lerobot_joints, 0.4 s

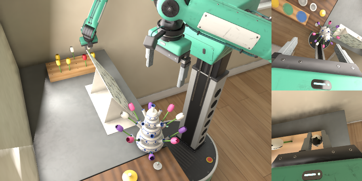R joints 65 96 -118 98 51 -56 137, 232 -746 912, -19 -46 -87, -94 33 3, 27. L joints 117 40 -89 100 -67 103 -117, 541 178 1419, 1 -1 -100, 0 -100 1, 110. Torso joints 830. Base. Camera 980 517 1862, -50 -52 -69, -73 68 2
{"right_j1.pos": 64.5, "right_j2.pos": 95.5, "right_j3.pos": -117.9, "right_j4.pos": 98.2, "right_j5.pos": 50.7, "right_j6.pos": -56.5, "right_j7.pos": 137.4, "right_grip.pos": 25, "left_j1.pos": 116.6, "left_j2.pos": 39.8, "left_j3.pos": -89.3, "left_j4.pos": 99.6, "left_j5.pos": -66.6, "left_j6.pos": 103.1, "left_j7.pos": -117.3, "left_grip.pos": 100, "t1.pos": 829.7, "forward.pos": 0.0, "left.pos": 0.0, "turn_left.pos": 0.0}

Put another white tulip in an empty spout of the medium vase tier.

{"right_j1.pos": 65.1, "right_j2.pos": 97.4, "right_j3.pos": -116.3, "right_j4.pos": 99.8, "right_j5.pos": 51.2, "right_j6.pos": -58.2, "right_j7.pos": 135.6, "right_grip.pos": 22, "left_j1.pos": 116.6, "left_j2.pos": 39.9, "left_j3.pos": -89.3, "left_j4.pos": 99.7, "left_j5.pos": -66.6, "left_j6.pos": 103.1, "left_j7.pos": -117.3, "left_grip.pos": 100, "t1.pos": 829.7, "forward.pos": 0.0, "left.pos": 0.0, "turn_left.pos": 0.0}
